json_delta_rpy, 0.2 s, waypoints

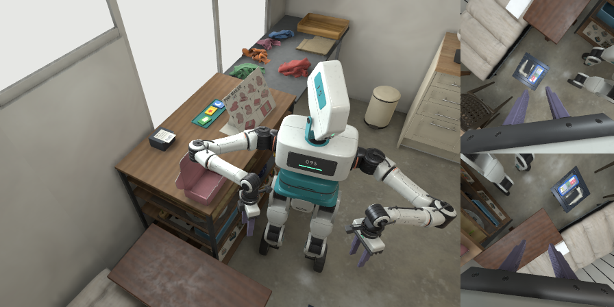R 418 -200 1031, 18 0 -98, 81 57 14, 60. L 419 250 1041, 14 0 -99, -81 -57 -11, 45. Base. Camera 1077 12 2232, -63 -26 -73, -34 94 -4

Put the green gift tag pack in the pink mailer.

{"right": {"position": {"x": -0.2, "y": 0.0, "z": 0.2}, "rotation": {"roll": 0.0, "pitch": -0.1, "yaw": 0.0}}, "left": {"position": {"x": -1.1, "y": 1.1, "z": 0.2}, "rotation": {"roll": 0.0, "pitch": -0.1, "yaw": 0.0}}, "base": {"forward": -111.3, "left": 0.0, "turn_left": 0.0}}
